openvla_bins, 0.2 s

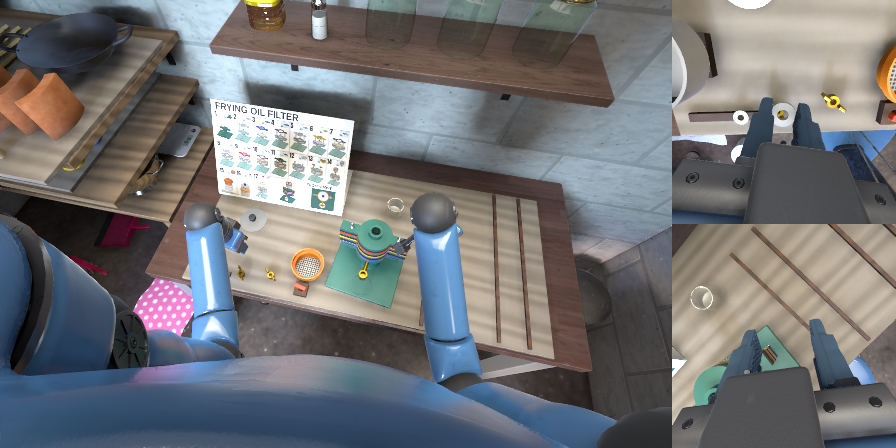R 250 18 764, 36 17 92, 65 66 -37, 50. L -280 65 912, 7 35 94, 91 36 -20, 23. Base. Camera 1734, 0 -49 -87

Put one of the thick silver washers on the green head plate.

128 128 128 128 128 128 136 163 117 117 128 130 130 1 128 128 128
